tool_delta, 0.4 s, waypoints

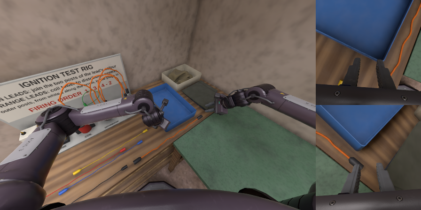R 324 528 442, -37 83 41, 19 -36 91, 29. L 23 519 335, 21 86 46, 80 11 -58, 29. Base. Head -3 48. Camera 646, 0 75 67, 100 0 0

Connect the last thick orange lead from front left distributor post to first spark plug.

R505486497511470463500 L430501468496465512500
